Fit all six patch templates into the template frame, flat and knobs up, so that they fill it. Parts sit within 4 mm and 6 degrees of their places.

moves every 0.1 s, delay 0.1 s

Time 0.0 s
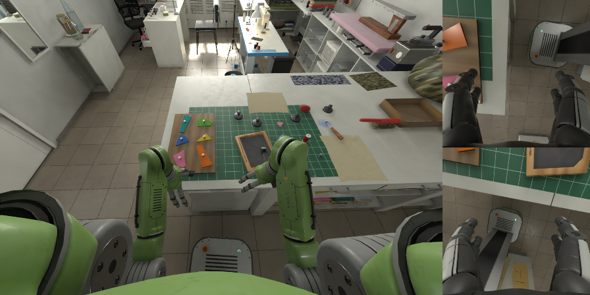C555 R539651315490599509597507523126t518426647i518574647m482574647r482426647e550619238 L457668317514599503507502400126t518574647i518426647m482426647r482574647e451628241

hold
R506502507501502498500 L493501507501501503500
R515506518502505494500 L483503519503502507500
R526505531503509490500 L473503532505503511500
R534499542504512487500 L465500542506504514500
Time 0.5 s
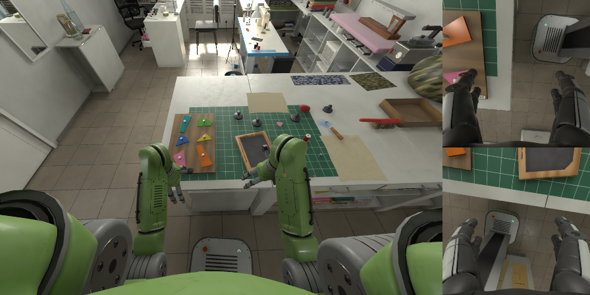C555 R543653320496599511598502518126t518426647i518574647m482574647r482426647e550620242 L453669322508600506505505400126t518574647i518426647m482426647r482574647e451629244

R539495547506513486500 L459498547506505517500
R541496547508512485500 L456497546506505518500
R542497546509512485500 L455496544506506519500
R543498544509512485500 L455494543506506519500
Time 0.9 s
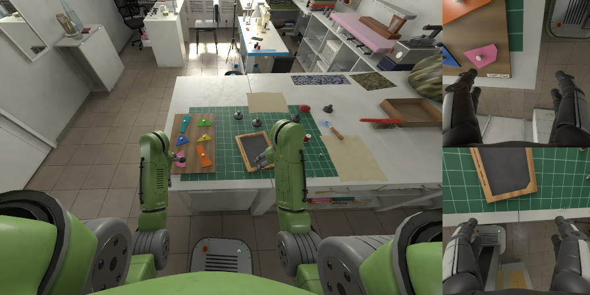C555 R560652339518597517598481500126t518426647i518574647m482574647r482426647e549621255 L435669341486598513496513401126t518574647i518426647m482426647r482574647e450630257

R544498543510512485500 L455490541506506520500
R545499543511511485500 L454485540505506520500
R546497542513510485500 L455479538504507521500e495493526
R546495541514509484500 L456474537504507521500
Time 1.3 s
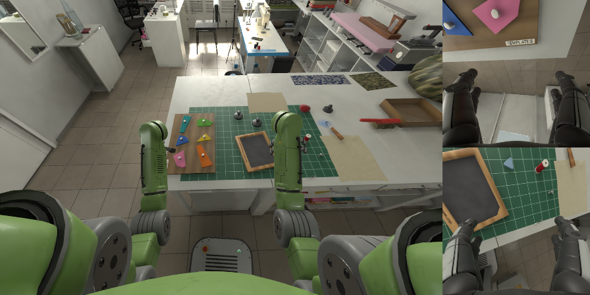C555 R579651358541588524591463480126t518426647i518574647m482574647r482426647e550623269 L415664359461590522483516403126t518574647i518426647m482426647r482574647e449630270

R545488539514509484500 L456469534504507522500
R543479537515508485500 L457466532503508522500
R542471535516506486500 L458464530502508522500
R542467533516505486500 L459461529501508523500
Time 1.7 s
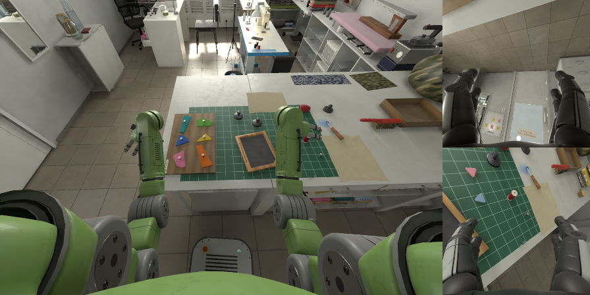C555 R598645374562572532578451461126t518426647i518574647m482574647r482426647e552624279 L396651373439574530468512406126t518574647i518426647m482426647r482574647e446627280

R540464531517505486500 L461458527500508523500
R538461529518504485500 L464455525499508524500
R537458528518502485500 L465453523499508525500
R535455526519500486500 L467450522498509526500
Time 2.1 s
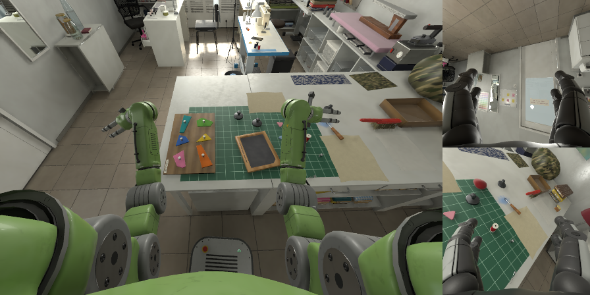C555 R615630388576549542564447444126t518426647i518574647m482574647r482426647e556623288 L380633385422551537456498410126t518574647i518426647m482426647r482574647e443624288

R532452524520498486500 L471448521496509527500
R529450522521496485500 L474447519496509529500
R524453518520494486500 L479449516495510529500
R517460513518493488500 L484450514493510529500
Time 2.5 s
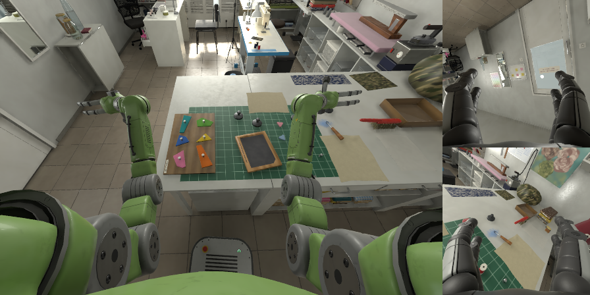C555 R629609399582520553556452432126t518426647i518574647m482574647r482426647e560621293 L367612394413522545451474417126t518574647i518426647m482426647r482574647e440621294

R509473506512495492500 L489457511493508526500
R503487501506497496500 L494466508495507522500
L497479504497505515500
hold
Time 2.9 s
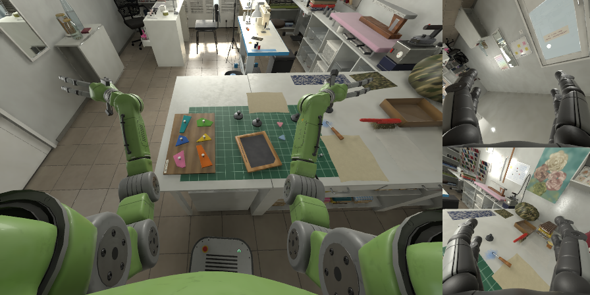C555 R632600402580505560556457429126t518426647i518574647m482574647r482426647e563622294 L363595400416497554455450426126t518574647i518426647m482426647r482574647e437620295

L500498499
L501499499
L501499499500500500500
hold
hold
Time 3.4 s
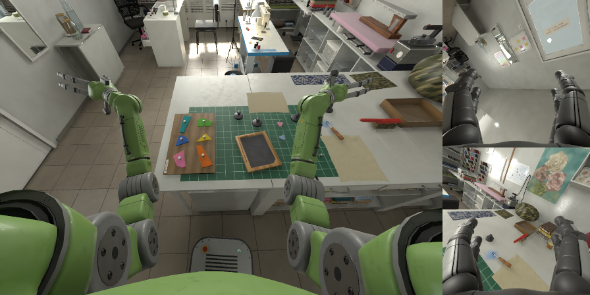C555 R632600402580505560556457429126t518426647i518574647m482574647r482426647e563622293 L363594400416495554456448427126t518574647i518426647m482426647r482574647e437621295

R500498498
hold
R501499498
R501499498
hold
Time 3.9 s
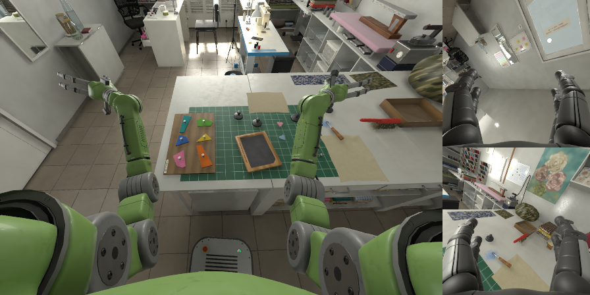C555 R632600402580505560556457429126t518426647i518574647m482574647r482426647e563622293 L363594400416495554456448427126t518574647i518426647m482426647r482574647e437621295

R499496500502499499500t500503500i500497500m500497500r500503500 Lt500497500i500503500m500503500r500497500
R494484505507496496500t500509500i500491500m500491500r500509500 Lt500491500i500509500m500509500r500491500
R489470510512492492500t500512500i500488500m500488500r500512500 Lt500488500i500512500m500512500r500488500
R480459515517487489500t500510500i500489500m500489500r500511500 Lt500490500i500511500m500511500r500489500
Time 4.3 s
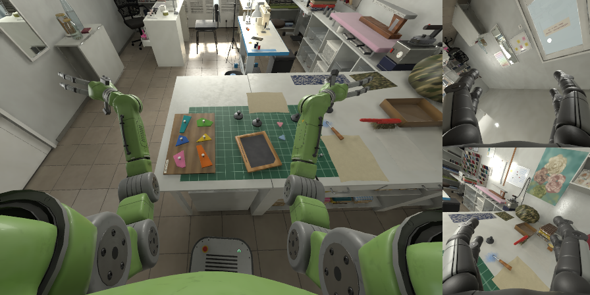C555 R631597403579500562556459429123t518430647i518569647m482569647r482431647e563622293 L363594400416495554456448427124t518570647i518430647m482430647r482570647e437621295

R471456518519482488500t500507500i500489500m500489500r500511500 Lt500493500i500511500m500511500r500489500
R462458519518478488500t500505500i500489500m500489500r500511500 Lt500495500i500511500m500511500r500489500
R455463518515475489500t500505500i500489500m500489500r500511500 L501496499500500502500t500495500i500511500m500511500r500489500
R449470517512473490500t500506500i500489500m500489500r500511500 L505488503498502508500t500494500i500511500m500511500r500489500
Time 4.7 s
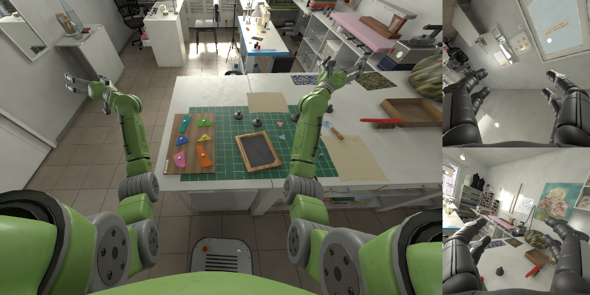C555 R619579411561472575567466434097t518442647i518555647m482555647r482445647e563624294 L363594400416495554456448427097t518558647i518445647m482445647r482555647e437621295

R445478516509471491500t500508500i500489500m500489500r500511500 L509479508496505515500t500493500i500511500m500511500r500489500
R444488513505470492500t500508500i500489500m500489500r500511500 L514472511494507521500t500492500i500511500m500511500r500489500
R444496510501471493500t500509500i500489500m500489500r500511500 L519470513493508524500t500491500i500512500m500512500r500488500
R442503507497472494500t500509500i500488500m500488500r500512500 L524470514492508526500t500491500i500512500m500512500r500488500
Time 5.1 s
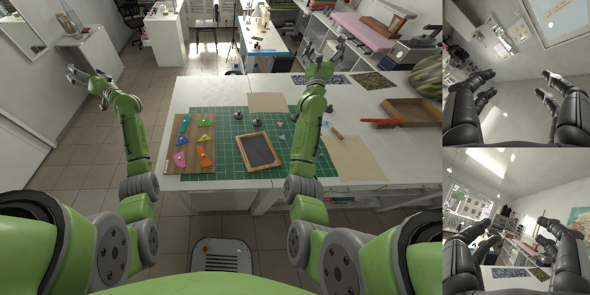C555 R596569419524457587584464459074t518451647i518541647m482541647r482459647e562621293 L367586403422482560463437432075t518550647i518458647m482458647r482542647e437621295

R440510506494473495500t500509500i500488500m500488500r500512500 L527473515491508527500t500491500i500512500m500512500r500488500
R438515505492475496500t500510500i500487500m500487500r500513500 L530477516490509528500t500490500i500513500m500513500r500487500
R437517504492477497500t500512500i500494500m500494500r500506500 L533481516490509528500t500488500i500506500m500506500r500494500
R438519502491479497500t500512499i500494499m500494499r500506499e492484502 L535487516490509527500t500488500i500506500m500506500r500494500e499503501
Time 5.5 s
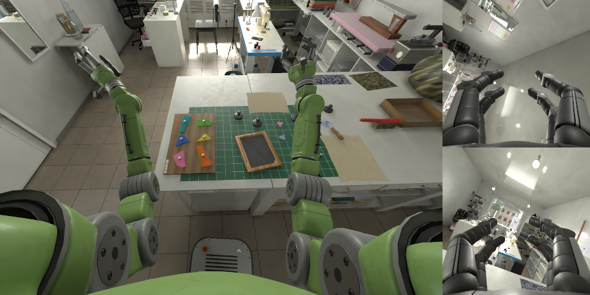C555 R570573422488462592590457494049t518463647i518527647m482527647r482473647e561612291 L378575411440464571484418445049t518538647i518473647m482473647r482527647e437621296

R438520499490480497500t500509499i500498499m500498499r500502499 L536491516489509527500t500488500
R438520495490481497500t500506498i500487496m500487496r500513496 L536495514489509527500t500494498i500512497m500512497r500488497
R439521492490481497500t500501500i500499500m500499500r500501500 L536500513489508527500t500498500i500501500m500501500r500499500
R440521490489482497500t500501500i500499500m500499500r500501500 L537506512488508527500t500498500i500498500m500498500
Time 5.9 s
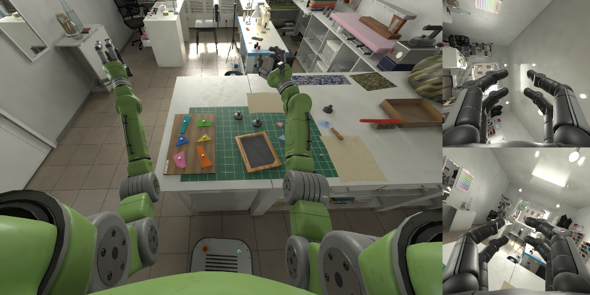C555 R544582422461475589586455525029t518475646i518520646m482520646r482480646e557608290 L394571418465457583512410459027t518524647i518480646m482480646r482520646e437622295

R440522488488483496500t500512497i500487495m500487495r500513495 L537511512487508527500
R441523485488483496500t500500501i500503501m500503501r500497501 L535516511486509527500
R442524482488483496500t500500501i500501501m500501501r500499501 L533520509486509527500r500501500e498499501
R444525479488484495500i500509503m500509503r500491503 L531525507486508526500
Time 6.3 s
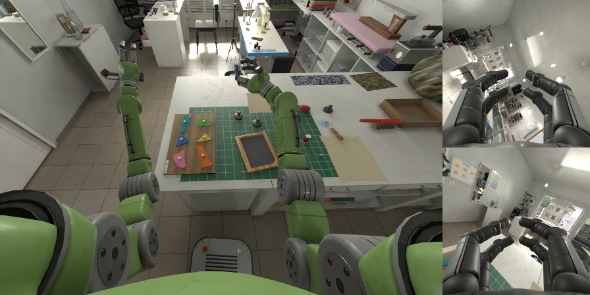C555 R518592418440491579575458551014t518482645i518512643m482512643r482488643e552605291 L410576425490465593543414472027t518522647i518479646m482479646r482521647e437620295

R446526476487485494500 L529530506485508525500
R448527473486485493500i500504501m500504501e488498502 L526533504484508525500
R450528471486485493500 L522537501484508525500
R453530468485485492500 L519540498483509524500
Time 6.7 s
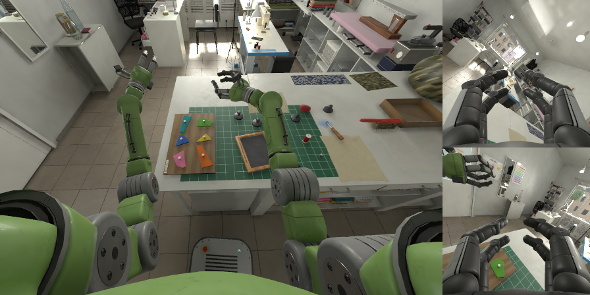C555 R495603409424509565558464573026t518479646i518521646m482521646r482480646e547603291 L423588428510485598570431482027t518522647i518478646m482478646r482521647e438619295

R457530465485486491500e487498502 L516541495483509523500
R462533462484487489500e487501500 L512543492482508523500
R466536460482488487500e487503501 L509544489482508523500
R475538459481490485500 L505543485481509523500
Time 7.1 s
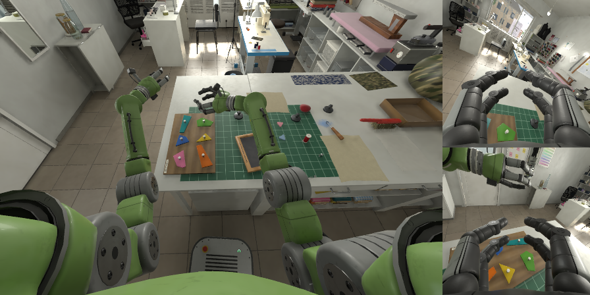C555 R476617394416532544538476589027t518479646i518521647m482521647r482479646e542602290 L429607426522515597588455487027t518522647i518478646m482478646r482521647e438618294

R486542459480491482500e489499501 L502545481481509523500
R499538466482494482500e492499502 L498542478481509522500
R509530477486498484500e495496503 L495541477481509521500e500496502
R510517487491500490500 L492534478483507519500
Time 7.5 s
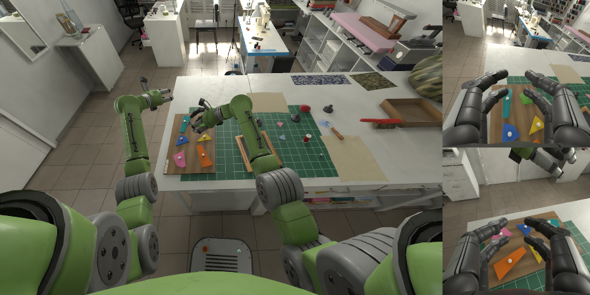C555 R469635378423560522524494597027t518479646i518521647m482521647r482479646e538603289 L430627419523546586597482484027t518522647i518478646m482478646r482521647e438617294

L492526480486506516500
R502500498 L496515487491504509500
L499505494496501503500
hold
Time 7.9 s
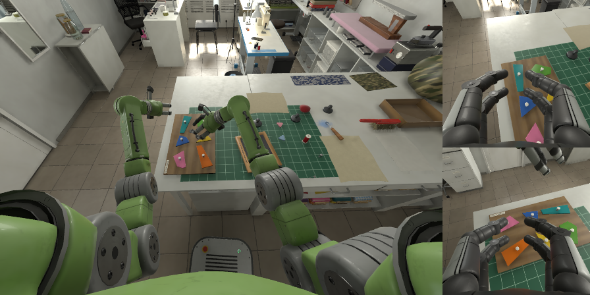C555 R471640375429568517524500597027t518479646i518521647m482521647r482479646e537602289 L427640411517566573597500477027t518522647i518478646m482478646r482521647e438617294

hold
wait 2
L502498499
L503497498
hold
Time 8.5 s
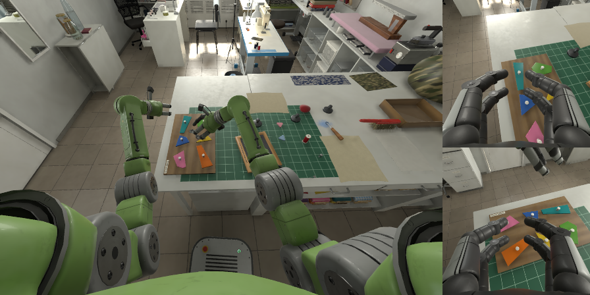C555 R471640375429568517523500597027t518479646i518521647m482521647r482479646e537602289 L427640411517567572597500477027t518522647i518478646m482478646r482521647e438617294

hold
hold
R501500499e499501503 L501500499e499500502
R501504499e499505503 L501504499e499504502
R501511499e499511502 L501511499e499510502
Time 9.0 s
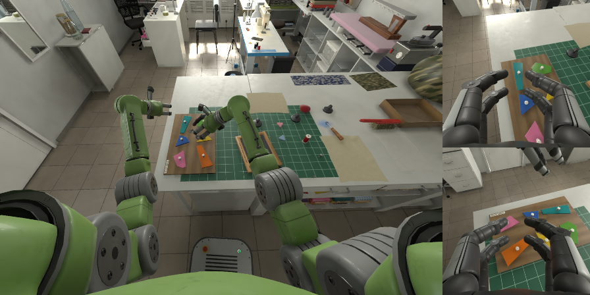C555 R471640375429568517523500597027t518479646i518521647m482521647r482479646e537602290 L427640411517567572597500477027t518522647i518478646m482478646r482521647e438616294

R501519499e499516502 L501519499e500515501
R501519499e500516502 L501519499e500516501
R501517498e499516502 L501516498e499515501
R501513498e499515502 L501512498e499514502
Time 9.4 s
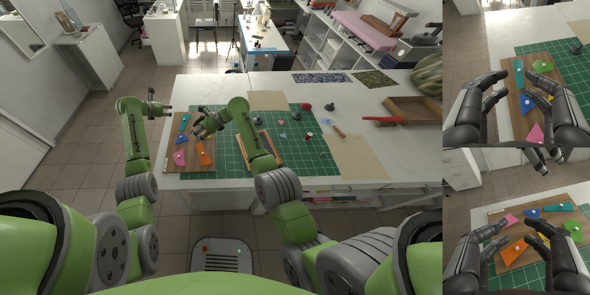C555 R471642375429568517523500597027t518479646i518521647m482521647r482479646e537602290 L427642411517567572597500477027t518522647i518478646m482478646r482521647e438616293

R501514498e499515502 L501513498e499514502
R501513498e499514503 L501513499e499514503
R501513499e500514502 L501514499e499514503
R501514499e499514503 L501514499e499514502
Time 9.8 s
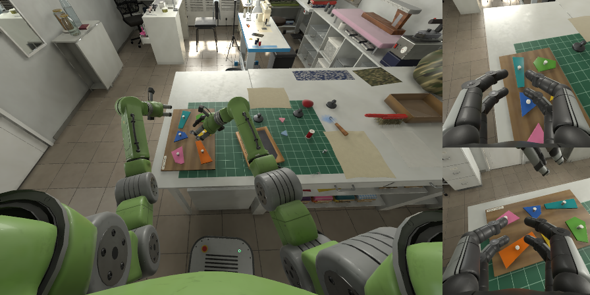C555 R471642375429568517523500597027t518479646i518521647m482521647r482479646e537602290 L427641411517567572597500477027t518522647i518478646m482478646r482521647e438616293

R501515499e499515502 L501514499e499514502
R501514499e499515502 L501513499e499514502
R501513499e499514502 L501512498e499514502
R501513498e499514502 L501513498e499514502
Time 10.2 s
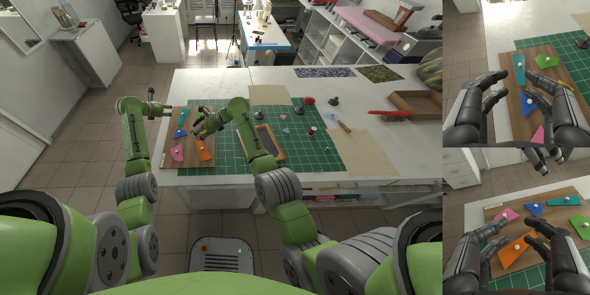C555 R471642375429568517523500597027t518479646i518521647m482521647r482479646e537602290 L427641411517567572597500477027t518522647i518478646m482478646r482521647e438616293

R501513498e499514502 L501513499e499514502
R501513499e500514502 L501513499e499514502
R501514499e499514503 L501514499e499514502
R501514499e499514502 L501514499e499514502
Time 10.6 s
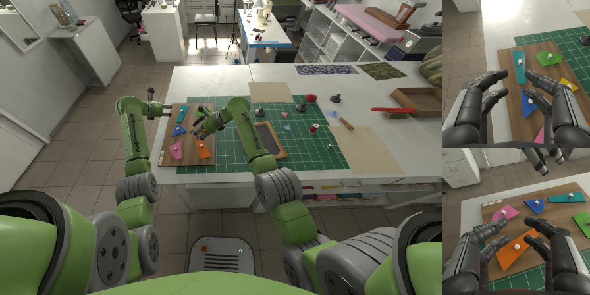C555 R471642375429568517523500597027t518479646i518521647m482521647r482479646e537602290 L427641411517567572597500477027t518522647i518478646m482478646r482521647e438616294

R501513498e500514501 L501513499e499514502
R501512498e499514502 L501512498e499513502
R501509499e499512503 L501509498e499512502
R501504499e499508503 Le499508503
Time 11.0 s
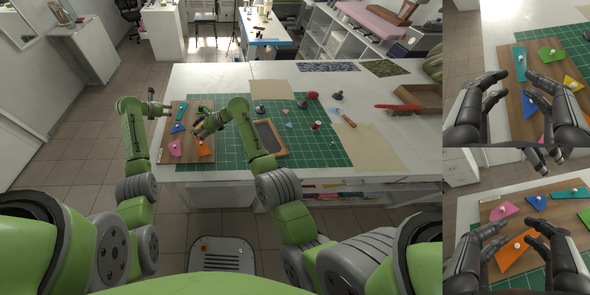C555 R471642375429568517523500597027t518479646i518521647m482521647r482479646e537602289 L427641411517567572597500477027t518522647i518478646m482478646r482521647e438616293

Re500502502
Re499500502 Le499499502
hold
hold
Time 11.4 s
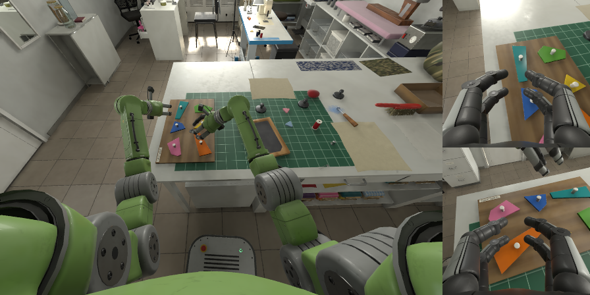C555 R471641375429568517523500597027t518479646i518521647m482521647r482479646e537603290 L427640411517567572597500477027t518522647i518478646m482478646r482521647e438617294

R502513499500499500500
R504527498
R504533498
R503530499
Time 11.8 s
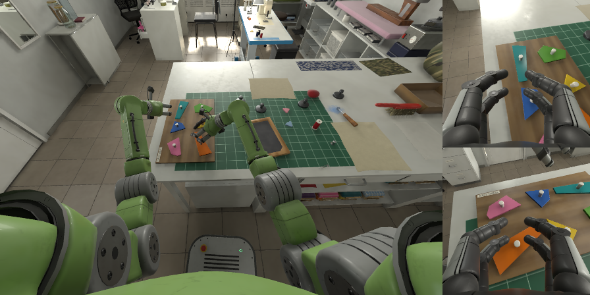C555 R472648375429568516522500597027t518479646i518521647m482521647r482479646e537605290 L427640411517567572597500477027t518522647i518478646m482478646r482521647e438617294

R502527499
R502523498
R501513498
R501504499
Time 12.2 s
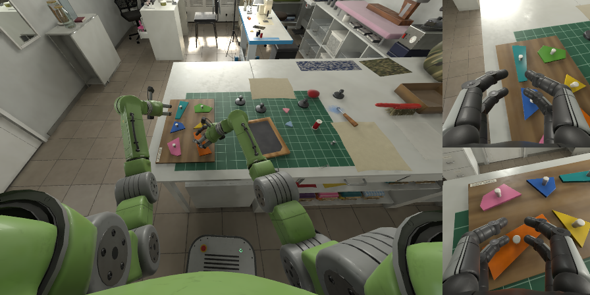C555 R472659375428568516522500597027t518479646i518521647m482521647r482479646e537609290 L427640411517567572597500477027t518522647i518478646m482478646r482521647e438617294

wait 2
Rt500502500i500497500m500497500r500502500
Rt500504500i500495500m500495500r500504500
Rt500504500i500495500m500495500r500504500
Rt500504500i500495500m500495500r500504500
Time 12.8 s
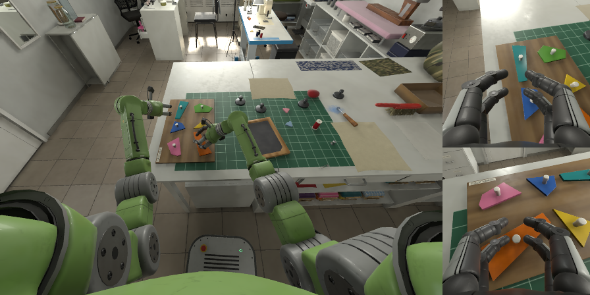C555 R472659375429568516523500597023t518481646i518519647m482519647r482481646e537610290 L427640411517567572597500477027t518522647i518478646m482478646r482521647e438617294

Rt500504500i500495500m500495500r500504500
Rt500504500i500495500m500495500r500504500
Rt500504500i500495500m500495500r500504500
Rt500504501i500495500m500500499r500499500
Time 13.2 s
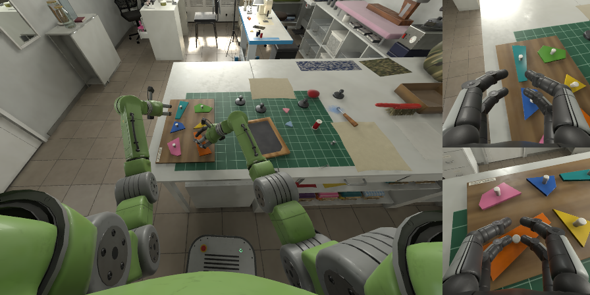C555 R472659375429568516523500597012t518486646i518513647m482514647r482485647e537610290 L427640411517567572597500477027t518522647i518478646m482478646r482521647e438617294

Rt500504500i500495500m500500499r500499500
Rt500505500i500495500
Rt500505500i500495500
Rt500505500r500501500
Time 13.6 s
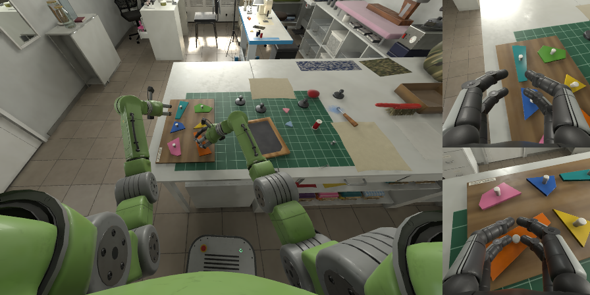C555 R472659375429568516523500597001t518491647i518508647m482514647r482484647e537610290 L427640411517567572597500477027t518522647i518478646m482478646r482521647e438617294

Rt500502498i500495497m500495498r500505498
Rr500506498
Ri500495497m500495498
Rt500502499
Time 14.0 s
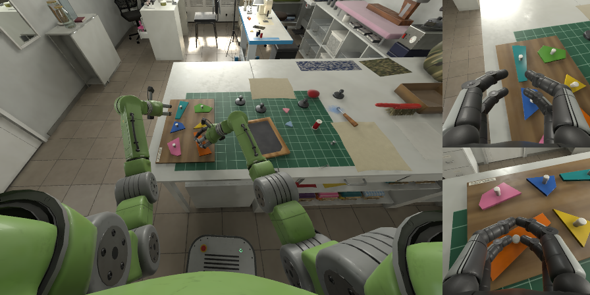C555 R472659375429568516523500597000t518493646i518506646m482513646r482485646e537610290 L427640411517567572597500477027t518522647i518478646m482478646r482521647e438617294

hold
R501497499
R501484499
R502470499 L502499498
R507461499501502500500 L512500495500498501500
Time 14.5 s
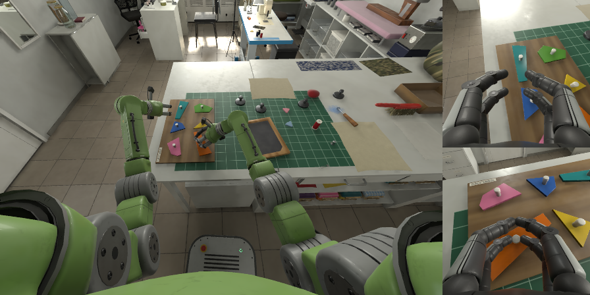C555 R472657375429568516523500597000t518492646i518505646m482513646r482485646e537609290 L427640411517567572597500477027t518522647i518478646m482478646r482521647e438617294

R515462498500504500500 L522503491500495501500
R530470499500508501500 L527510489500494500500
R545482500500513501500 L525516490500495500500
R553492501500515500500e518511480 L517521493e507505494
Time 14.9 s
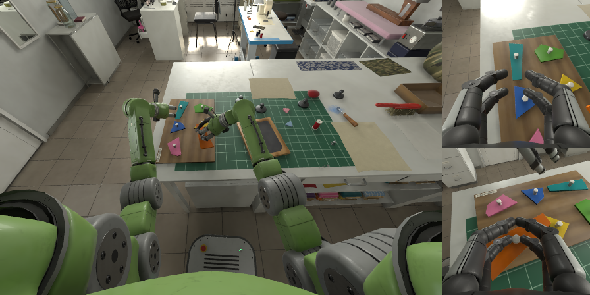C555 R479642375430568522529500596000t518492646i518505646m482513646r482485646e540605286 L434642408513567573598500482027t518522647i518478646m482478646r482521647e442619289

R554497502500516500500e510508490 L509521497500498500500e505509494
R554501502499516500500 L503514498
R554501502500517500500
R555500501500517500500
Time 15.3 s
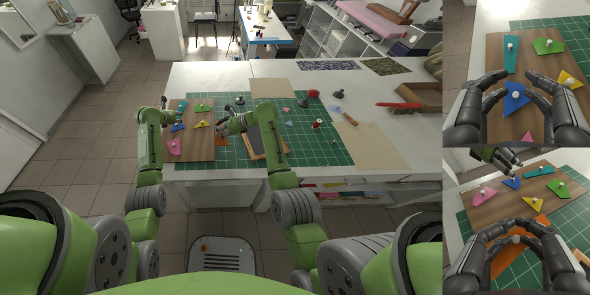C555 R501640376436568537550500587000t518492646i518505646m482513646r482485646e547607277 L438650407510568573599500486027t518522647i518478646m482478646r482521647e444622286

R555500501500517500500
R555500501500516499500
R554500502500516499500
R554500502500517500500
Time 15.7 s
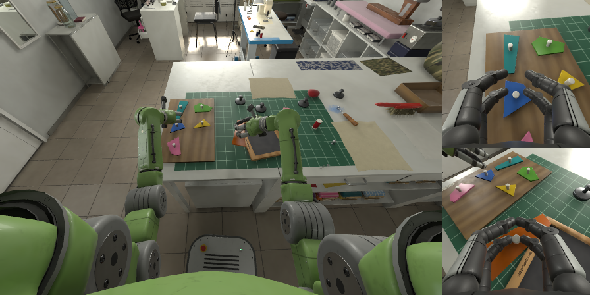C555 R524640378447568551569500572000t518492646i518505646m482513646r482485646e551608269 L438650407510567573599500486027t518522647i518478646m482478646r482521647e445622286

R554500502500517500500
R554500501500517500500
R554499501500516499500
R554500501500516499500
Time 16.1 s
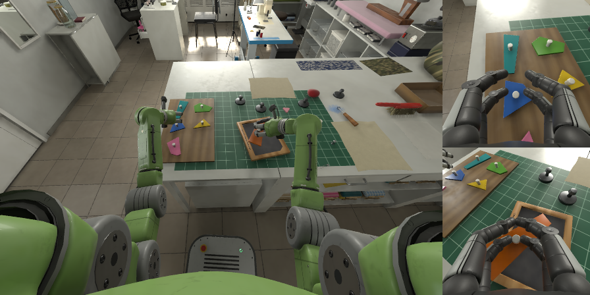C555 R547640379460567562584501554000t518492646i518505646m482513646r482485646e554609266 L438650407510567573599500486027t518522647i518478646m482478646r482521647e445622286

R553500502500516500500
R546500501500515500500
R536500500500512499500
R520499500
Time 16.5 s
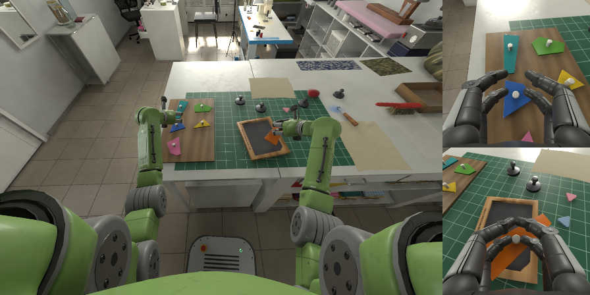C555 R569640380474568569594501534000t518492646i518505646m482513646r482485646e557610265 L438650407510567573599500486027t518522647i518478646m482478646r482521647e444622286

hold
hold
hold
hold
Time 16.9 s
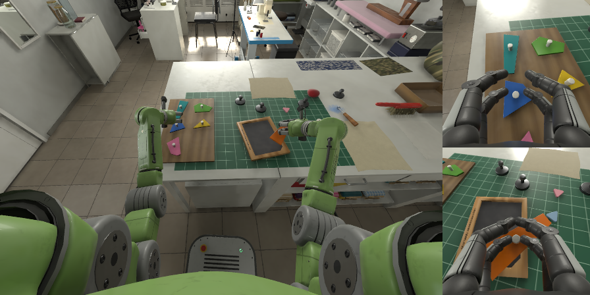C555 R574640380478568570596500529000t518492646i518505646m482513646r482485646e558610266 L438650407510567573599500486027t518522647i518478646m482478646r482521647e444622286

hold
R499499499 L499499499
hold
L499500499
